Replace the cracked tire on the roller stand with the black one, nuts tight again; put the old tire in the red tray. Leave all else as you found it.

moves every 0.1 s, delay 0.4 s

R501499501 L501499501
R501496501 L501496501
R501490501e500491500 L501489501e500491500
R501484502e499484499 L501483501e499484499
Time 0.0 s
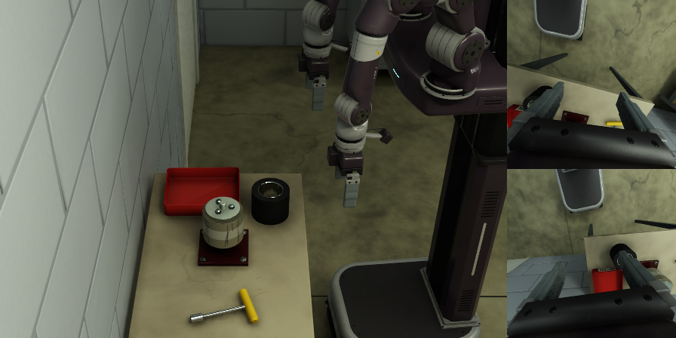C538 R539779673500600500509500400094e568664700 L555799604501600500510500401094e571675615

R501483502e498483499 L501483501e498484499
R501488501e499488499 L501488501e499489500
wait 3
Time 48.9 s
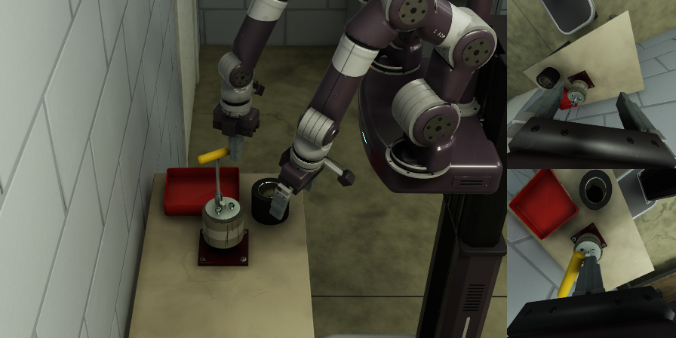C538 R486781618499600499588500452000e524667632 L520768559483596522439507421094e563652555

R530499446500527501500
R554498477500527501500
R560498515499528501500
R535499548499527500500
R502500563499527499500
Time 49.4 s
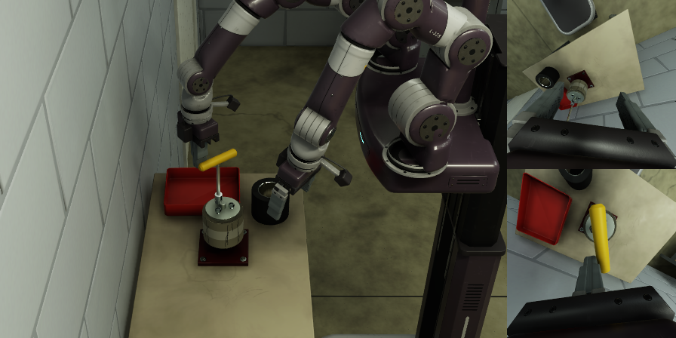C538 R474782601500600501552500414000e520676623 L519769558483596522439507421094e563652555

R465500547500528499500
R442500517501527499500
R447499479501527500500
R469499449501528501500
R510499443500527501500
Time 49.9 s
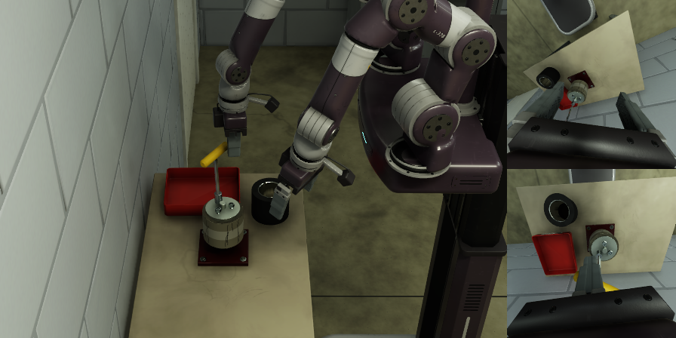C538 R484781620500600499501499400000e523668633 L520768559483596522439507421094e563652555

R544498456500527501500
R558497494500527501500
R553499532499527500500
R520500556499527500500
R484500561500528499500
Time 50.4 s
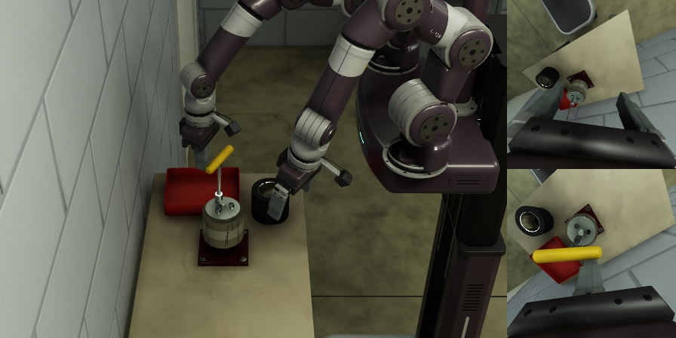C538 R477782600500600501451501413000e522675622 L519769558483596522439507421094e563652555

R454500534500528499500
R440499499500527500500
R456499463501527500500
R483498441501527501500
R512498450500522501500
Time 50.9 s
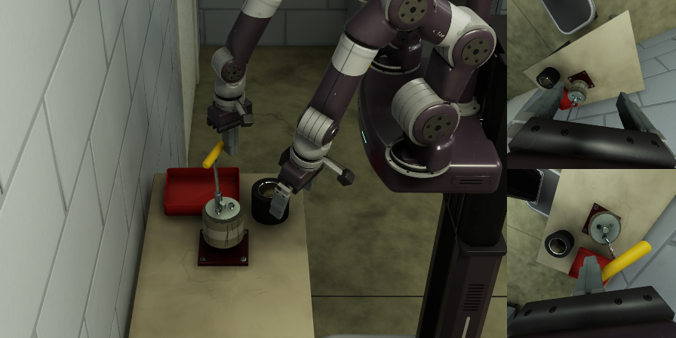C538 R480781621500600499414500449000e522669634 L520768559483596522439507421094e563652555

R528498472500516501500
R522499490500509501500
hold
hold
hold
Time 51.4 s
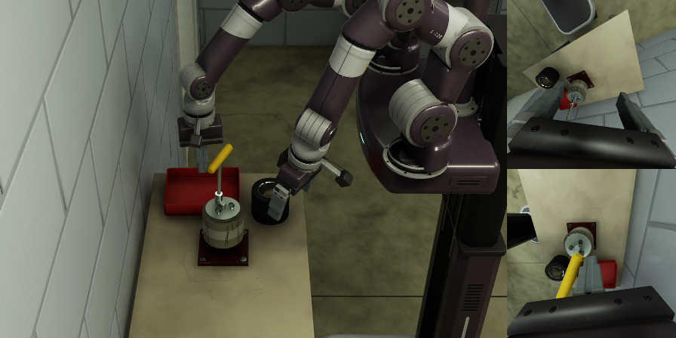C538 R475781600500600501400500491000e521677623 L519769558483596522439507421094e563652555

hold
hold
hold
hold
R500497501
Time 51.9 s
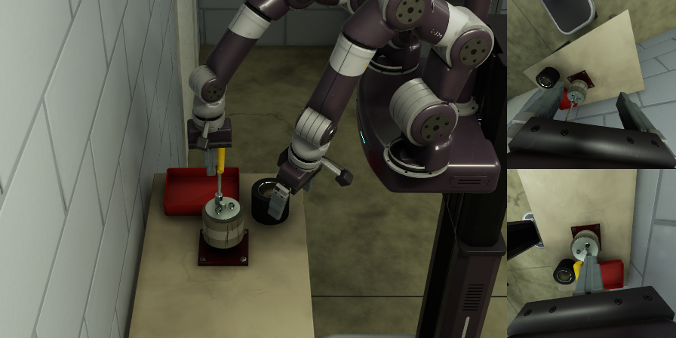C538 R476782599500600501400500493000e521676622 L519769558483596522439507421094e563652555

R495486503499501500500
R493476508499503500540
R505482523500504500540
R519494535500503500540
R517498526500501500523
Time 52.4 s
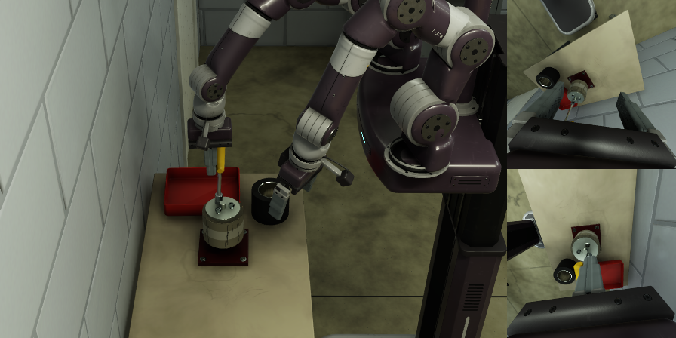C538 R475779600500600500400500494000e522675623 L519768558483596522439507421094e563652555

R507499510
R501500502
R500502500
R501511500
R501519501
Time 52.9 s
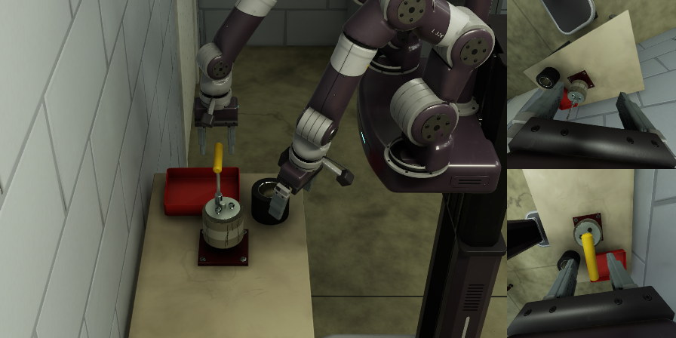C538 R480774610500600500400500498053e525667629 L520768559483596522439507421094e563652555

R502518501
R502513501500501500460
R501506501500501500460
R501502501500500500461
hold
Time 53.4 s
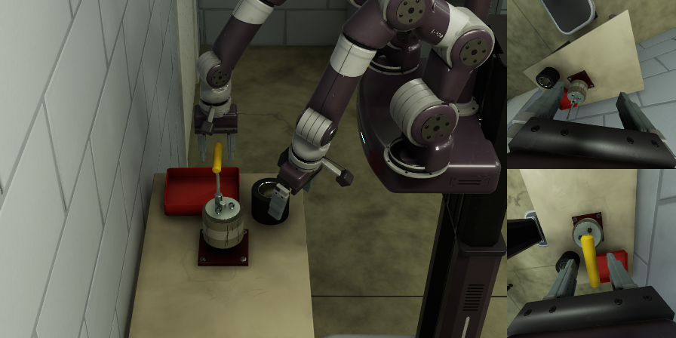C538 R479781610500600500400500498053e522672628 L519768558483596522439507421094e563652555

R501500500500497501500
R501500500500480501500
R500500501500463500500
R500500501499456500500
R501500500499454500500
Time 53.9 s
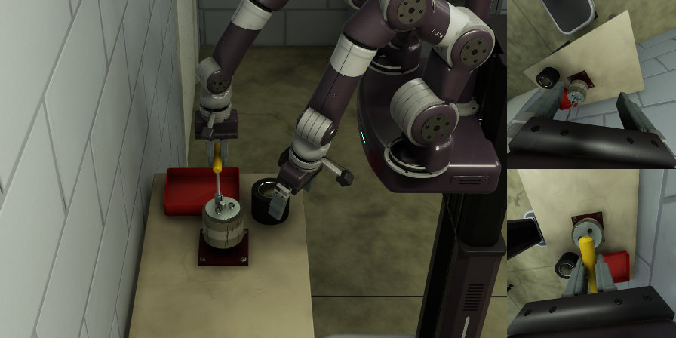C538 R480783610500600501400500496019e522673628 L519768558483596522439507421094e563652555

R501500500500454501500
R501500500500454501500
R501500500499454500500
R501500500499456500500
R501500500499466500500
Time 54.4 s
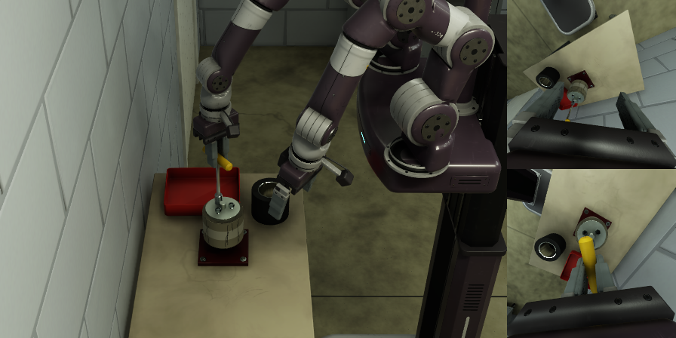C538 R479783610500600501432501426019e522673628 L519768558483596522439507421094e563652555

R501499500499477500500
R501495500499488500500
R501490500
R501485500
R498483502500503500500
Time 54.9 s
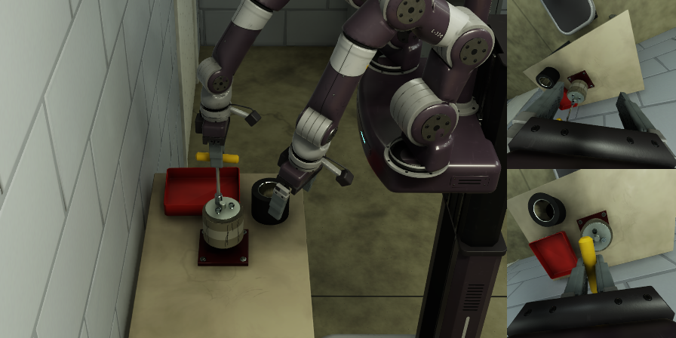C538 R479783610500600501497501400019e522673628 L519768558483596522439507421094e563652555

R483488508500519500500
R467496515500536500500
R463506518500543500500
R466514516500544501500
R474526512500545501500
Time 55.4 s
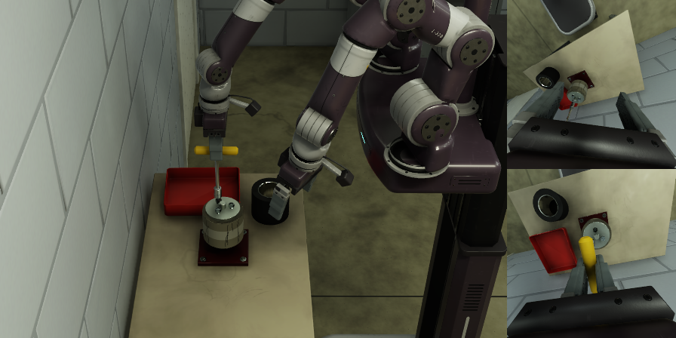C538 R476777612500600500486500401019e522670630 L520768558483596522439507421094e563652555

R482538509500545501500
R486545507501545501500
R489548506501543501500
R494545503500533502500
R498539502500522502500
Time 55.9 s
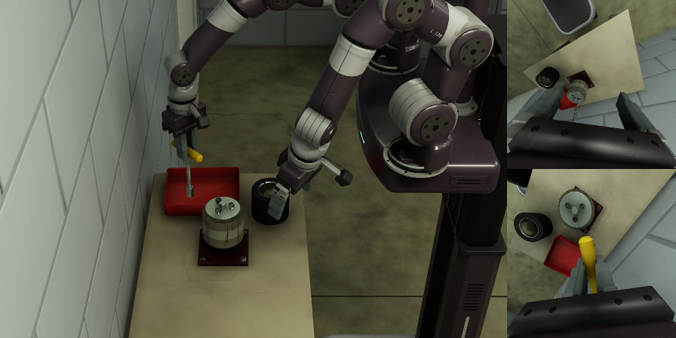C538 R459788619501600500416501445019e511687634 L519768558483596522439507421094e563652555

R500528501500513501500
R501518500500508501500
R502508500
R502502500500501500500
hold
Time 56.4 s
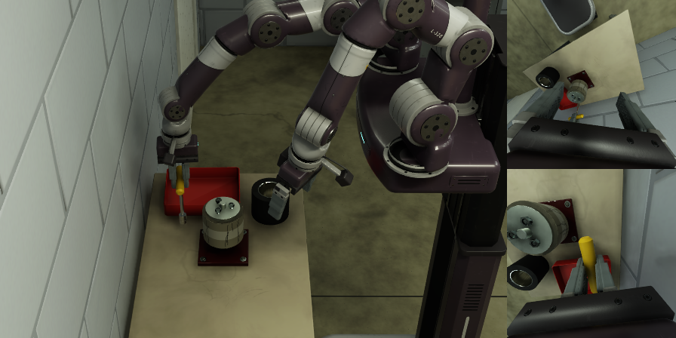C538 R456812621500600500400500498019e506708634 L519768558483596522439507421094e563652555

hold
R501504501
R501508501
R501507500
R501504500
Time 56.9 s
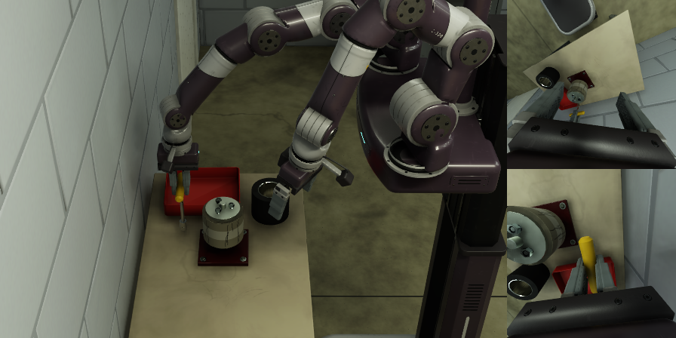C538 R456814621500600500400500501019e506710634 L519768558483596522439507421094e563652555

hold
R501500501500500500537
hold
hold
R501499500
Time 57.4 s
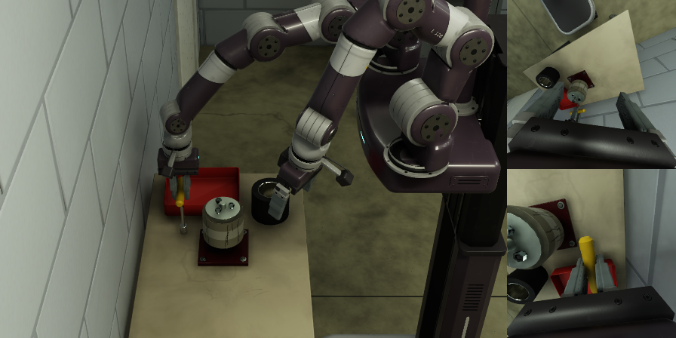C538 R456817621500600501400500500019e506713634 L519768558483596522439507421094e563652555

hold
hold
hold
R501487501
R502474502500498501538 L500500502
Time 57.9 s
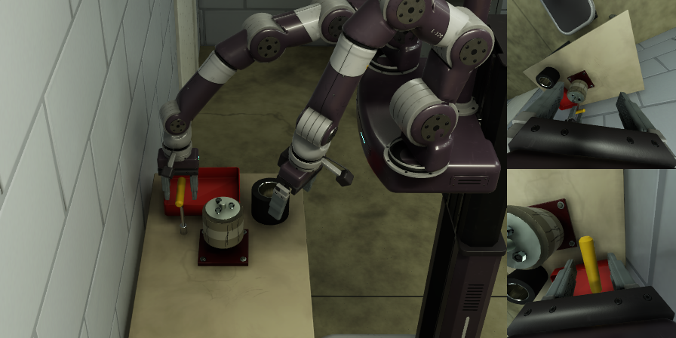C538 R456817621501600501400501501056e506714634 L519768558483596522439507421094e563652555

R511469509500489500500e501483501 L496506507499498499500e485501500
R521471518500478500500 L491512514498496497500
R530481528499467500500 L484520523497494496500
R537492534500459499500 L479525530496493496500
R539497536500455499500 L477527532495492495500
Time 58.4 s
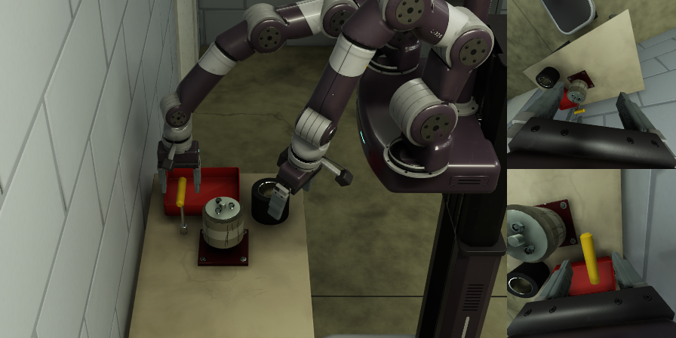C538 R457809622500600501400500493094e508705635 L518770559483596521440507420094e560653555

R539497536500455499500 L476527532495491495500
R539497536500456499500 L476527532496491495500
R539497534501457499500 L477526531496492496500
R536497531501461500500 L476525533496493496500
R530497526500467500500e485480516 L475523534497493497500e479513519
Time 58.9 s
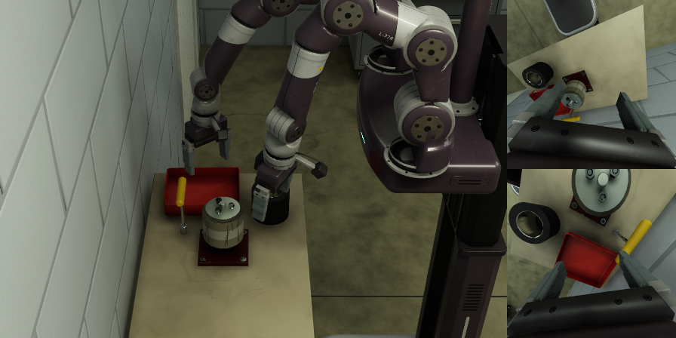C538 R476803639499600500432499427094e515688645 L507784574491599511452505412094e535660565

R523498519501475499500 L474520535497493498500
R519499514501481499500 L472518536497493499500
R510499507500490499500 L475515532499494499500
L480511528500495500500
L485508521500496500500
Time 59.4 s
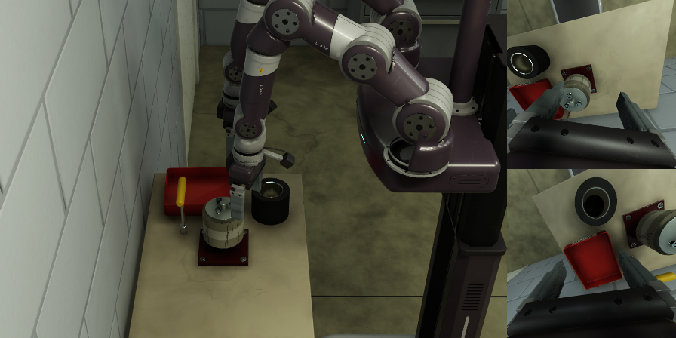C538 R493802655499600500494500400094e515678654 L492799594499600501466501406094e517674583

L489505514500498500500
L494502506
L499500501
hold
hold
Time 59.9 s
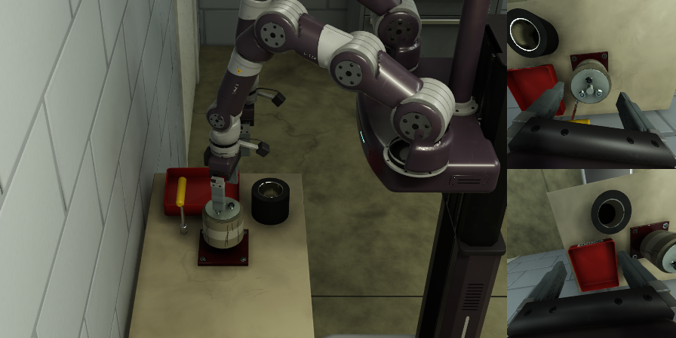C538 R495802656500600500500500400094e515677655 L483804606501600500473500404094e514685591

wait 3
L500499499
R501499499
L501500499
hold
hold
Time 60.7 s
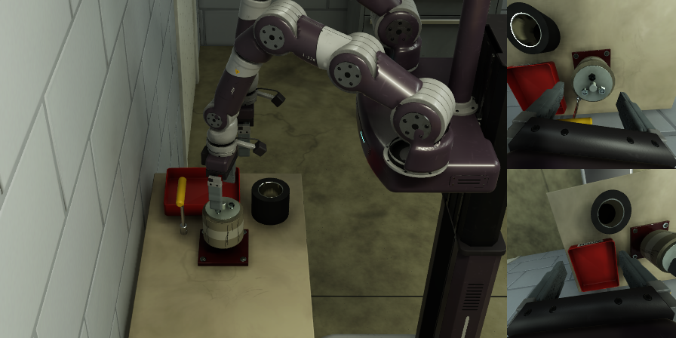C538 R495802656500600500500500400094e515677655 L483804606500600500473500404094e514685591

L501503499
L501508498
L501513498
L500517498
L501518498
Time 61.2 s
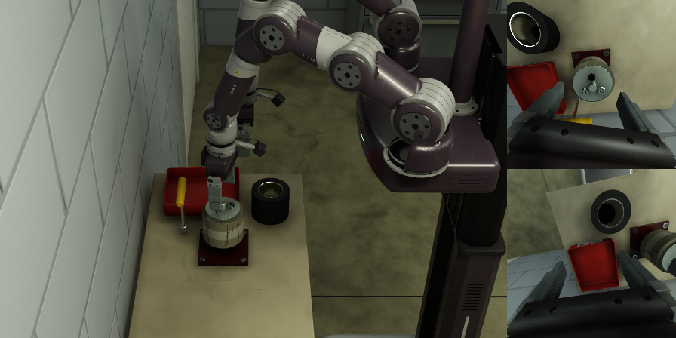C538 R495802656500600500500500400094e515677655 L483804606500600500473500404094e514686591

L501515499
L501510500
L501506500500500500460
L501503499500500500460
L501500499500500501460
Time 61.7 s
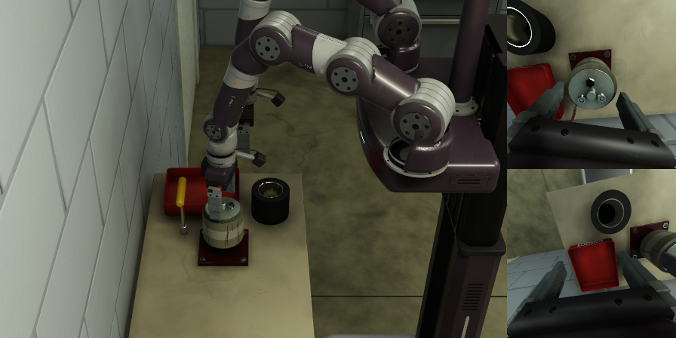C538 R495802656500600500500500400094e515677655 L483814605500600500473500404094e512694592

L501500499500500501490
L501500499500500500490
L501500499500500500490
hold
hold
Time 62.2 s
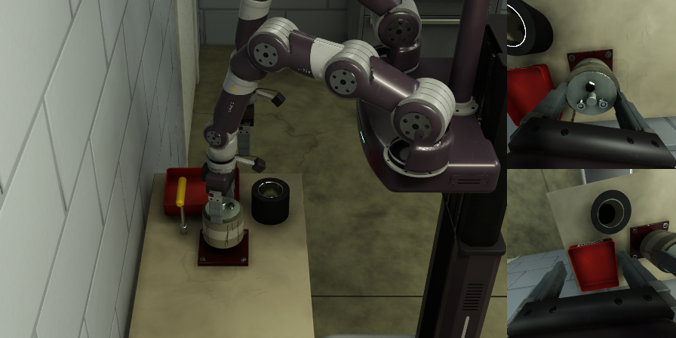C538 R495802656500600500500500400094e515677655 L483816605500600500473500404083e511695592

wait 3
L501498499
L501496499
L501494500
L501493500
hold
L501497499
hold
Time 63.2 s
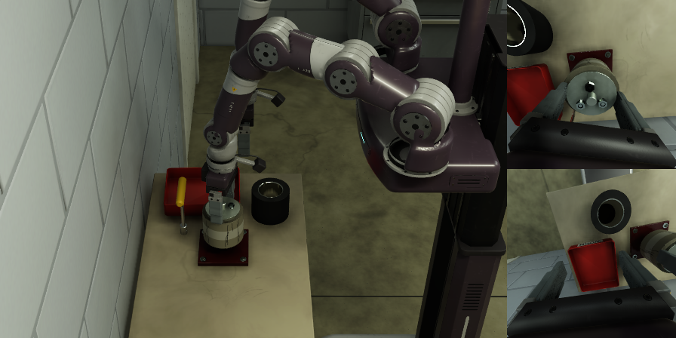C538 R495802656500600500500500400094e515677655 L483815605500600500473500404083e512694592

hold
L501491499
L500483497
L496483490
L490489481
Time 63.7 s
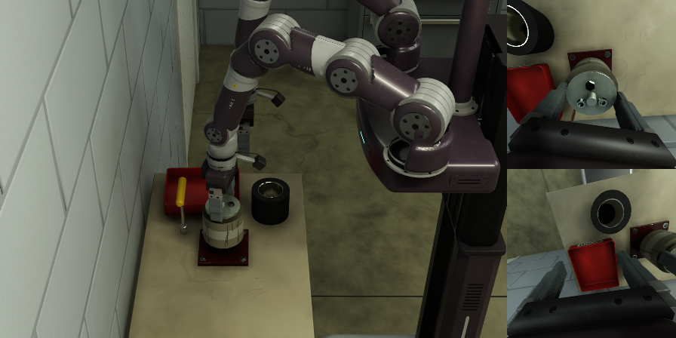C538 R495802656500600500500500400094e515677655 L483813605500600500473500404083e512693592

L486494474
R500500497 L484498471
R501501488 L484499470
R501501477 L485498471
R500502464 L485498471
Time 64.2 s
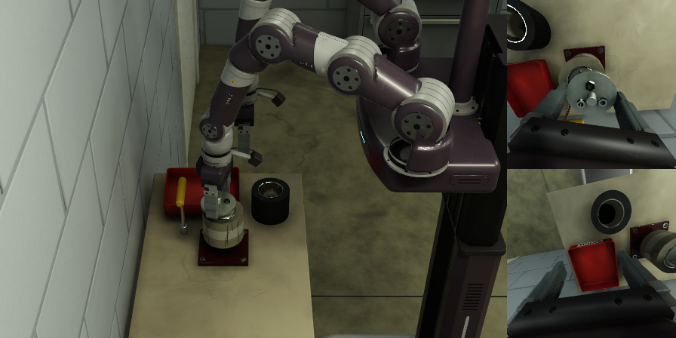C538 R495802656500600500500500400094e515677655 L478807598500600500473500404083e511689586

R500504454 L485499470
R500505450 L485499470
R499505449 L484498470
R500505449 L485498471
R500504450 L485499472
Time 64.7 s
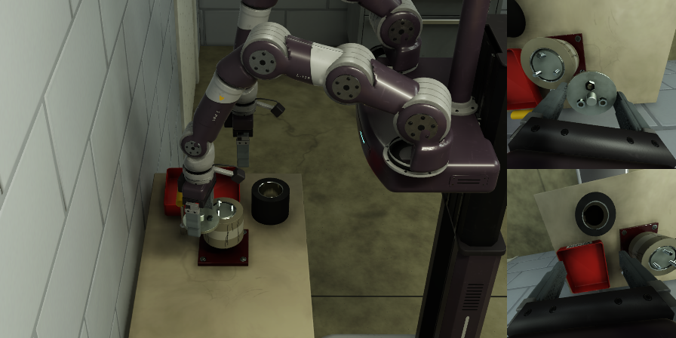C538 R494804641500600500499500400094e515679644 L469807582500600500473500404083e507691575

R500503456 L487498476
R500503464 L489498480
R500502474 L492498486
R500501483 L495499491
R501500492 L498498496
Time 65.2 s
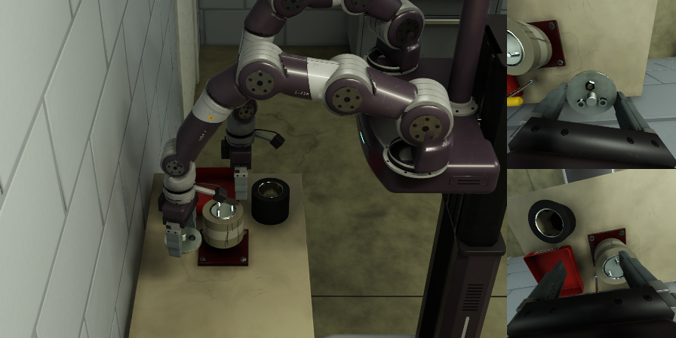C538 R493806614500600501499501400094e518684625 L460807567500600501473501404083e504695564

hold
hold
hold
hold
hold
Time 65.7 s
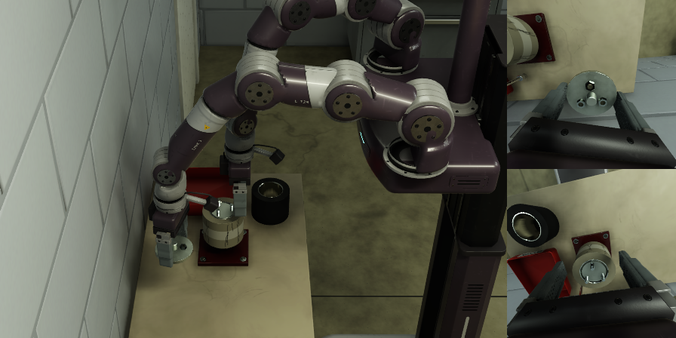C538 R493807605500600500500500400094e519686619 L457807562500600500473500404083e504697561

hold
R501499502 L501498502
hold
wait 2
R501509501
R500519501
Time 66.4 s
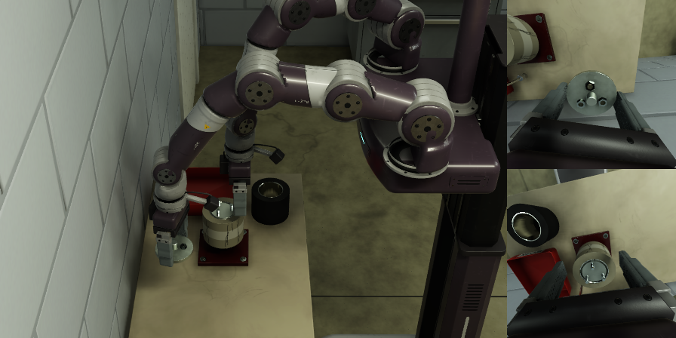C538 R493807606500600500499500400094e519686620 L457807562500600500473500404083e504697561

R499522501
R499521501 L501499501
R498518501500500501500
R497514501
R495507501
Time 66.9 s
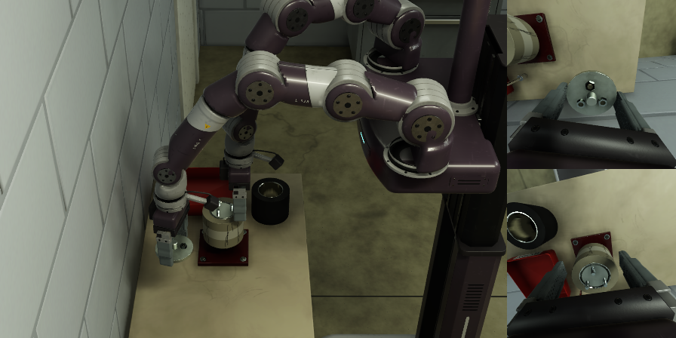C538 R492814606501600500499500400094e517693619 L457807562500600500473500404083e504697561

R494502501
R495500500
R498500500500500500460
R499499501500500500460
R500499501500500500460
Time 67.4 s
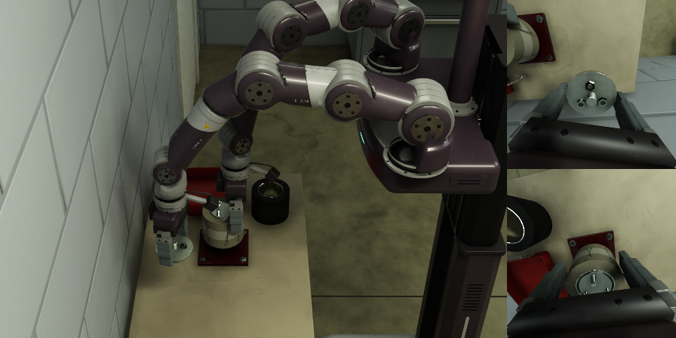C538 R489821606500600500500500400094e515699619 L457807562500600500473500404083e504697561

hold
hold
hold
hold
hold
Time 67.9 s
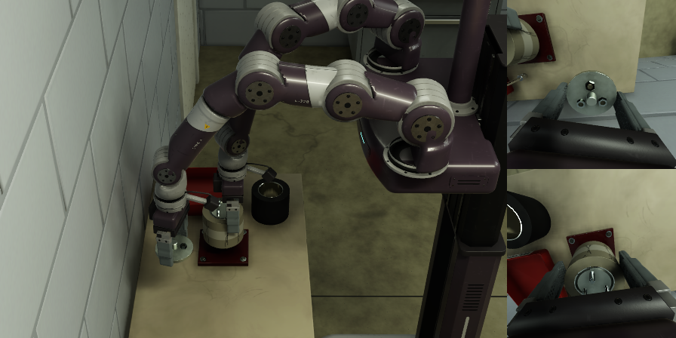C538 R489821606500600500500500400093e515700619 L457807562500600500473500404083e504697561

R501498501
R502497501
R502494501
R501491501
R501487501
R501485501
R501484501
R501482501
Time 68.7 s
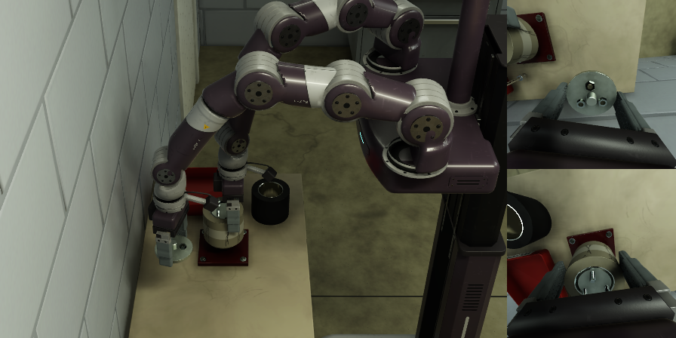C538 R489819606501600500499500400093e515699619 L457807562500600500473500404083e504697561

R501481501500500501500
R502482501
R502483500
R501482501
R501481501
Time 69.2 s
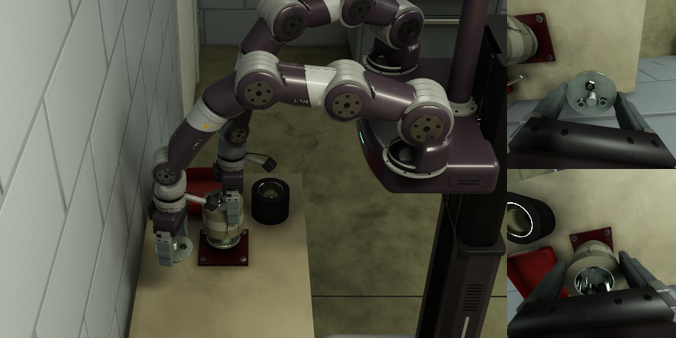C538 R489812606500600500500500400093e517692620 L457807562500600500473500404083e504697561

R501481501
R501481501
R501479501
R501473502
R500470505
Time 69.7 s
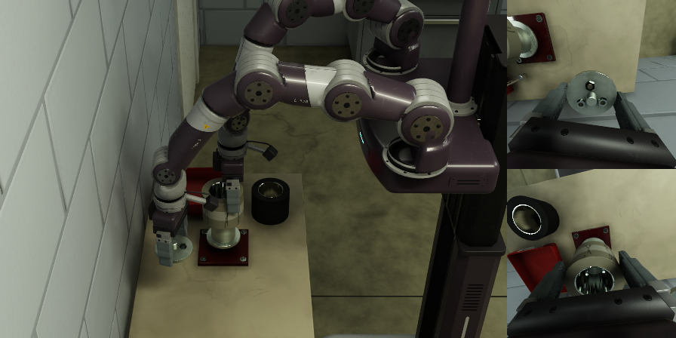C538 R489803606500600500500500400093e519685621 L457807562500600500473500404083e504697561

R494477522
R488488540
R485497550
R483499552
R484497553
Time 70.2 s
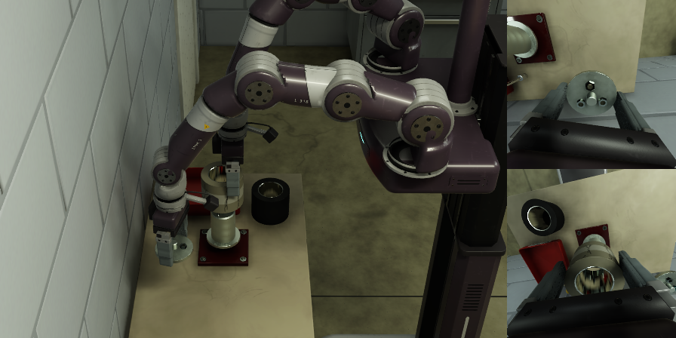C538 R488792610500600500500500400093e522675626 L457807562500600500473500404083e504697561

R485496551
R486506547
R488520542
R490535533
R493543523
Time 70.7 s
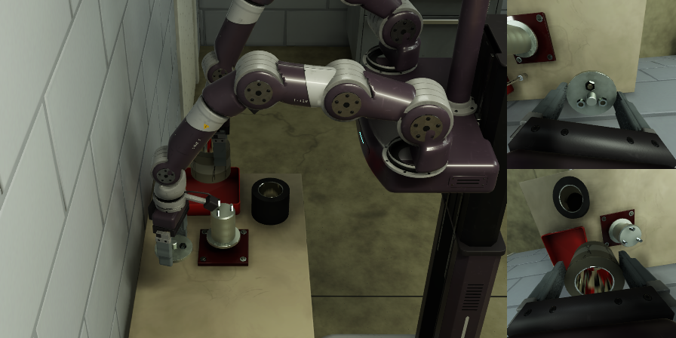C538 R478792640501600500499500400093e516675644 L457807562500600500473500404083e504697561

R496542516
R497534513
R498524509
R499515506
R500506503
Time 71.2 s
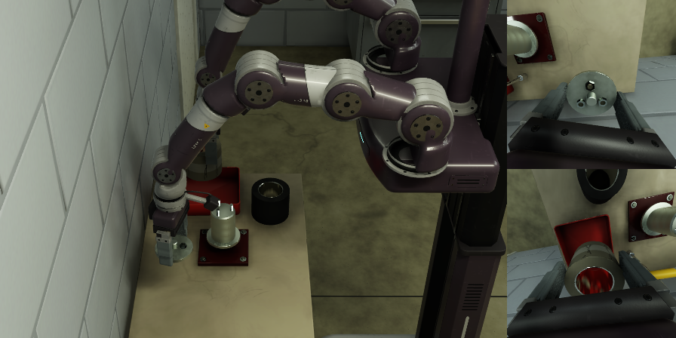C538 R474811654501600500499500400093e508692654 L457807562500600500473500404083e504697561

hold
hold
hold
hold
hold
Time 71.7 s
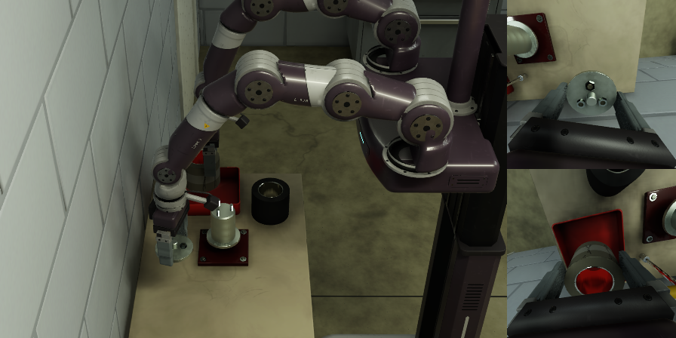C538 R473819657500600500500500400093e506700656 L457807562500600500473500404083e504697561

R501497499
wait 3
R501505500
R501514500
R502520500
R501521500500500502500
R501516499
R501508499
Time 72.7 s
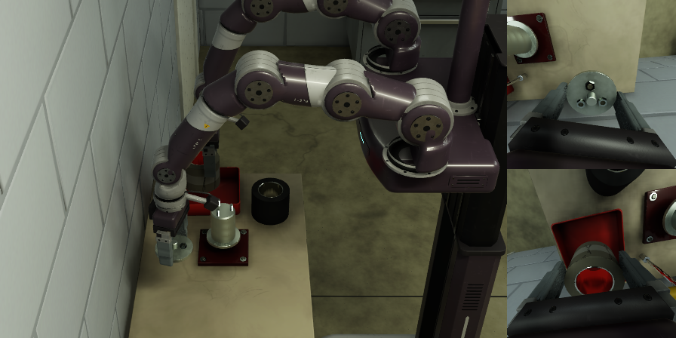C538 R473822657501600500500500400093e506704656 L457807562500600500473500404083e504697561

R501501500
R501500500500500500510
hold
hold
hold
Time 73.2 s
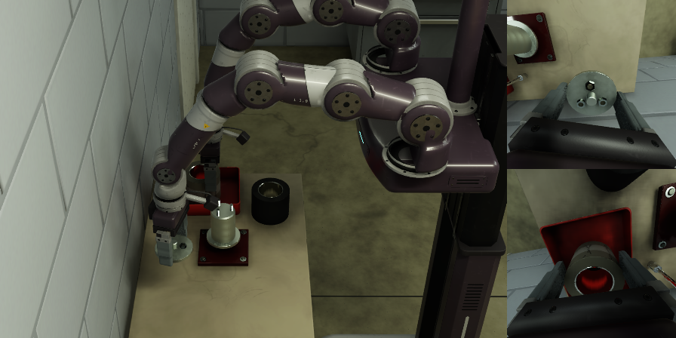C538 R473832657500600500500500400093e505711656 L457807562500600500473500404083e504697561

hold
hold
R506492500
R511483500
R516472497
R522467493
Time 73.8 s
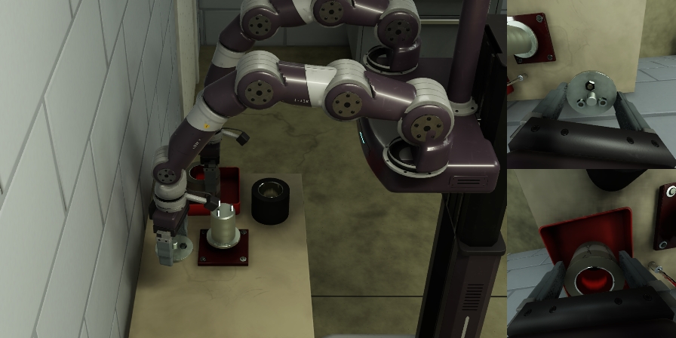C538 R473832657500600500500500400094e505712656 L457807562500600500473500404083e504697561

R534477488
R544493485
R548500483
R549501482e503494483 Le500503500
R549501483e500496481 Le501502500
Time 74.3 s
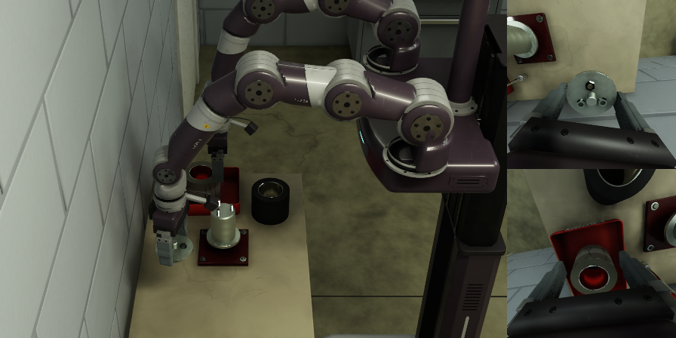C538 R481820655499600500499500400094e508696654 L457807562500600500473500404083e504697561

R548501484
R543500485
R536500488
R527500491
R518500494
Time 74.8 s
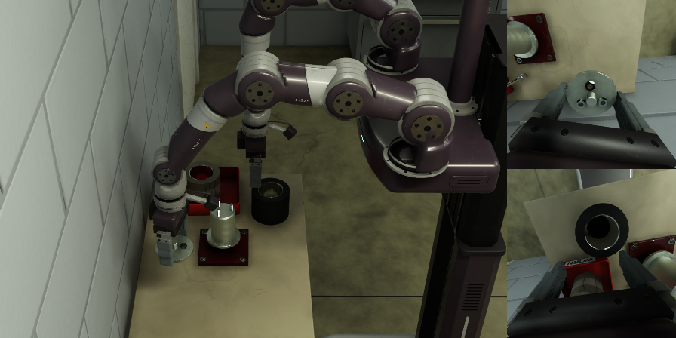C538 R507820645500600500500500400094e511693644 L457807562500600500473500404083e504697561

R510500498
hold
hold
hold
hold
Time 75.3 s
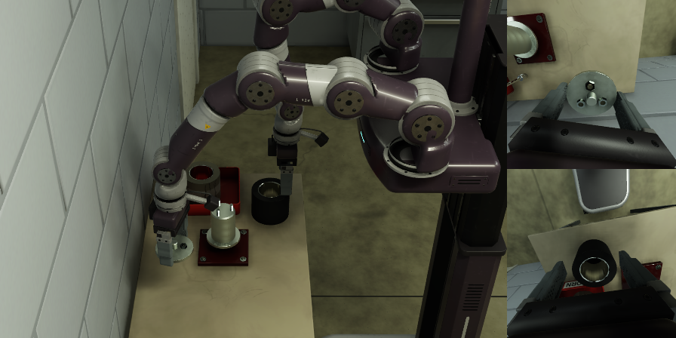C538 R522820640500600500499500400094e513694637 L457807562500600500473500404083e504697561

R500511500
R499524501
R498527501
R497524501
R495515501
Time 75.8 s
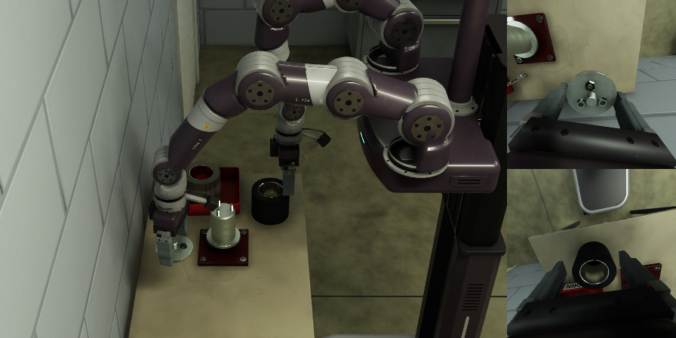C538 R522822640500600500500500400094e513696637 L457807562500600500473500404083e504697561

R493504501
R494500500
R496500500500500500460
R498499500500500500460
R499499500500500501460
